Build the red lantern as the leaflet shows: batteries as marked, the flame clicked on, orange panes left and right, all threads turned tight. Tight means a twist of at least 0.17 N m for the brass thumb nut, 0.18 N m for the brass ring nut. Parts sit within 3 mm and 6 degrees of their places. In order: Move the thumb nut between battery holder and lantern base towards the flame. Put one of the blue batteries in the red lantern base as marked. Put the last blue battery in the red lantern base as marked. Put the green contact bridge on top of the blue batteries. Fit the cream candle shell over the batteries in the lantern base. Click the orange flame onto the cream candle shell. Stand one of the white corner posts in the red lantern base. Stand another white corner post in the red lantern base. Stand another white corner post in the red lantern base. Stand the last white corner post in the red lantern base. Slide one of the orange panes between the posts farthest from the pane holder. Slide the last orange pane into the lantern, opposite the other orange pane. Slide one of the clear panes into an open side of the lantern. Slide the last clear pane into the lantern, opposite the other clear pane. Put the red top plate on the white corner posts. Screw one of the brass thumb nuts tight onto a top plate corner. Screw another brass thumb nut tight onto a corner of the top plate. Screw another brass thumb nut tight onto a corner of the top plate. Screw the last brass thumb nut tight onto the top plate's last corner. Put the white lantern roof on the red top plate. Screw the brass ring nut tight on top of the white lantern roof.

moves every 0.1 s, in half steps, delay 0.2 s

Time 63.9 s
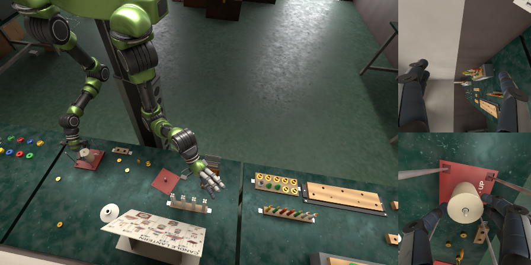C554 R337770408502600501491499600059t500462645i512538647m488538647e355699508 L522689322559514420492599512126t500575645i512426647m488426647e448708425

R500498500
R500484500
R499470502
R501458502
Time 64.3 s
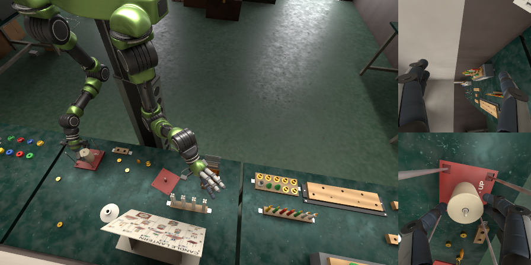C554 R337770408502600501491499600065t500458645i512541647m488541647e355699508 L522689322559514420492599512126t500575645i512426647m488426647e448708425

R506452508498498499500
R524452524498486499500
R549458545500470500500
R583474567499444502500
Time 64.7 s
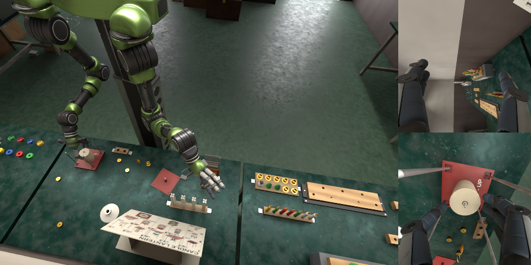C554 R338764409502600500490500600065t500458645i512541647m488541647e355699509 L522689322559514420492599512126t500575645i512426647m488426647e448708425

R612494582499422502500
R635506582498402499500
R646514573498392499500
R656516553499390498500
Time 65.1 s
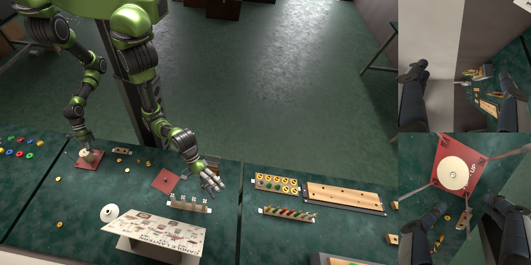C554 R351760419500600500461500592065t500458645i512541647m488541647e350694519 L522689322559514420492599512126t500575645i512426647m488426647e448708425

R660518529501394498500
R665518497501406498500
R666518470501422498500
R664518443501440498500
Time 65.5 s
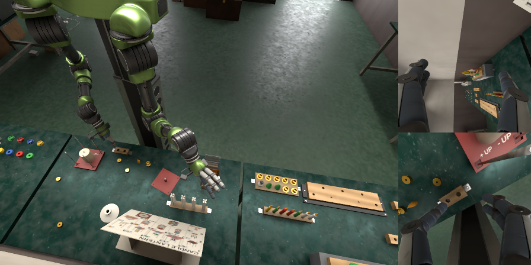C554 R372762426500600500421500561065t500458645i512541647m488541647e329693517 L522689322559514420492599511126t500575645i512426647m488426647e448708425

R655518424501454498500
R640522411501466498500
R618528407501476498500
R586538423
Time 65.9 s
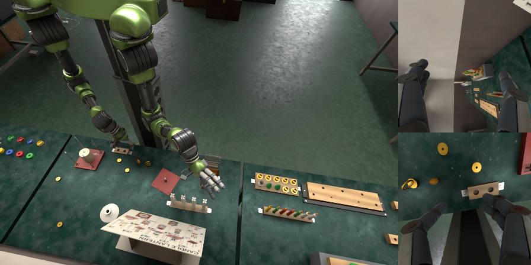C554 R397766419499600499404500527065t500458645i512541647m488541647e329703493 L522689322559514420492599512126t500575645i512426647m488426647e448708425

R555544447
R529534471
R512520489
hold
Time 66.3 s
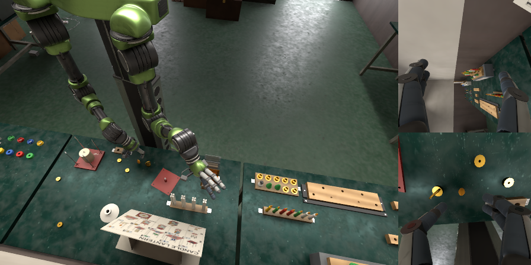C554 R412771407500600500401500517065t500458645i512541647m488541647e341707476 L523689322559514420492599512126t500575645i512426647m488426647e448708425

hold
hold
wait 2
R502510501500490500500t500508500i500492500m500492500
R504524501500480500500t500512500i500488500m500488500
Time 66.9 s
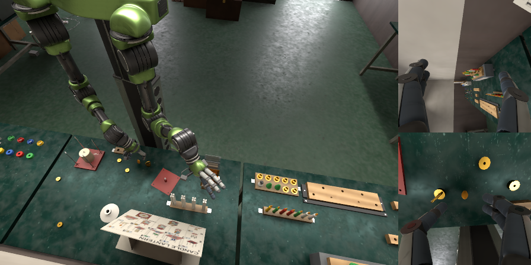C554 R414774405500600500401500517065t500458645i512541647m488541647e343707474 L522689322559514420492599512126t500575645i512426647m488426647e448708425

R504536501t500512500i500488500m500488500
R502542501500488500500t500512500i500488500m500488500
R499542502t500512500i500488500m500488500
R499542502t500503500i500498500m500498500
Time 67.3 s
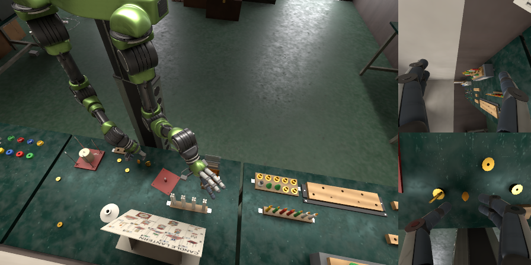C554 R415777405500600500401500510046t500468646i512532647m488532647e344707473 L522689322559514420492599512126t500575645i512426647m488426647e448708425

R499538502t500506498i500495499m500495499
R498532501t500501500i500499500m500499500
R499520502t500505499i500495499m500495499
R499510502t500501501i500498500m500498500
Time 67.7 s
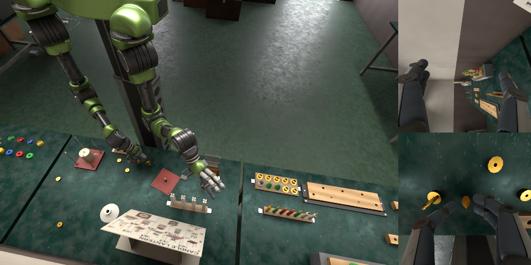C554 R415783405500600500400500508030t500476646i512524647m488524647e345708472 L522689322559514420492599512126t500575645i512426647m488426647e448708425

Rt500502500m500498500
Rt500505498i500496499m500495499
Rt500501500i500500501m500499500
Rt500504499i500497499m500497499
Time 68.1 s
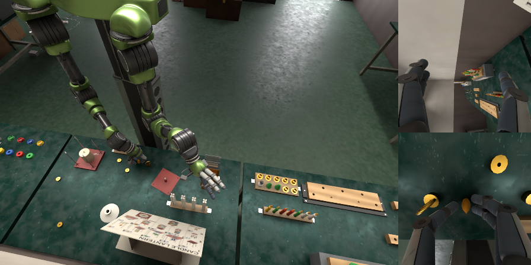C554 R415786405500600500400500508024t500480645i512520646m488521646e345708471 L522689322559514420492599512126t500575645i512426647m488426647e448708425

Rt500498501i500501500m500501500
Rt500501501i500497500m500498501
Rt500502501i500497501m500497501
Rt500503501
Rt500504500i500496500m500495500
Rt500505500i500495500m500495500
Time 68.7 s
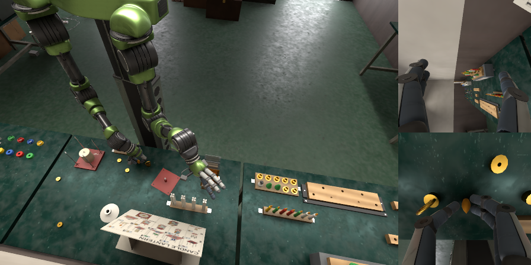C554 R415786405500600500400500508019t500482645i512518646m488518646e345708471 L522689322559514420492599512126t500575645i512426647m488426647e448708425

Rt500505500i500495500m500495500
Rt500502500i500495500m500498500
Ri500499500
Rt500504498i500498499m500496498
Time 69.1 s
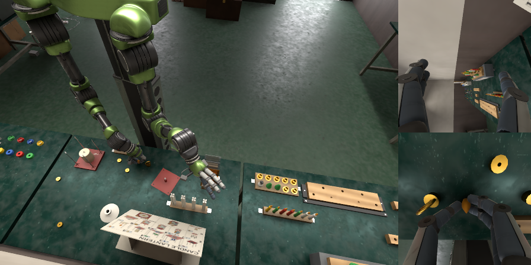C554 R415786405500600500400500508009t500487646i512513647m488513647e345708471 L522689322559514420492599512126t500575645i512426647m488426647e448708425

R498498501t500507497i500497498m500495498
R498484501
R494464500i500496498m500495498
R480436498500506500500
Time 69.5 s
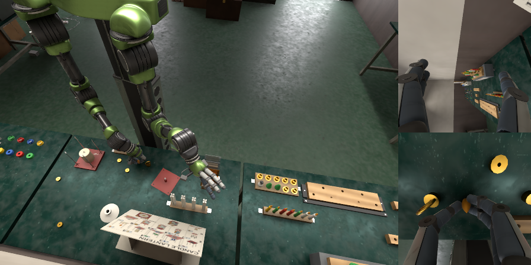C554 R415786405500600500400500508008t500487645i512512647m488513647e345708471 L522689322559514420492599512126t500575645i512426647m488426647e448708425

R460414493500512500500
R427402487499524502500
R397398483499534502500
R369408484499544502500
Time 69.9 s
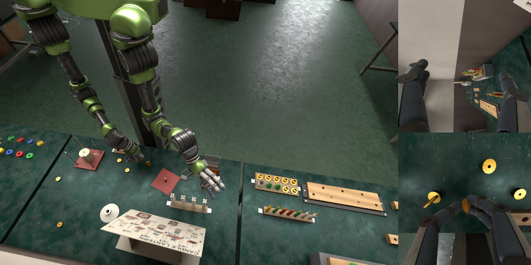C554 R412778404500600500401500510007t500488645i512512646m488512647e343707474 L522689322559514420492599512126t500575645i512426647m488426647e448708425

R352418485500552500500
R344428493500556500500
R338434500499560502500
R338438508499564502500
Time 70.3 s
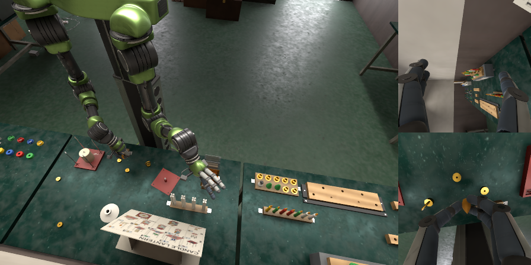C554 R394763401501600500405501531007t500488645i512512646m488512647e339706484 L522689322559514420492599512126t500575645i512426647m488426647e448708425

R337442516499566502500
R337448524499570502500
R339458533501572502500
R348484538501572502500
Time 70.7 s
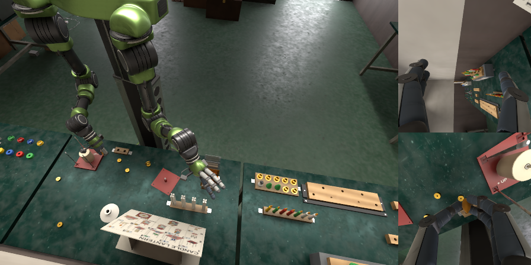C554 R369753401501600500420501561007t500488645i512512646m488512647e342704497 L522689322559514420492599512126t500575645i512426647m488426647e448708425

R366514539501566502500
R401540532501548504500
R440552522501530504500
R470544512
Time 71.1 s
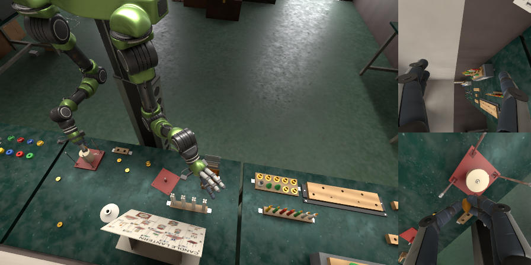C554 R345749406501600500449501586007t500488645i512512646m488512647e353701505 L522689322559514420492599512126t500575645i512426647m488426647e448708425

hold
hold
hold
hold
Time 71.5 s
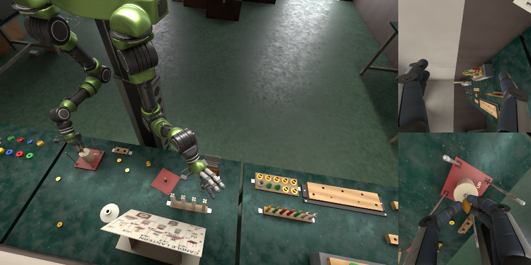C554 R338756408500600500460500592007t500488645i512512646m488512647e358700506 L522689322559514420492599512126t500575645i512426647m488426647e448708425

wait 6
Rt500506498i500495499m500493498
R500502500t500511495i500492497m500490496
R500504500t500514494i500489496m500487495
R500506500
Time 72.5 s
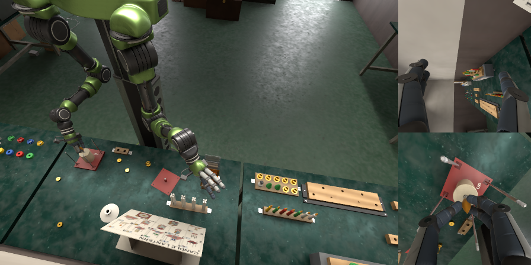C554 R338756408500600500460500592007t500488645i512512646m488512647e357700506 L522689322559514420492599512126t500575645i512426647m488426647e448708425

R499510502i500489495
R499512502
R499514502
R499514502
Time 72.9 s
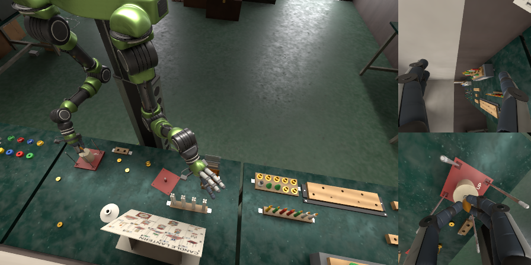C554 R338757408500600500460500592005t500489645i512511646m488512647e357700506 L522689322559514420492599512126t500575645i512426647m488426647e448708425

R500514500
R500514500
R500514500
R499516502
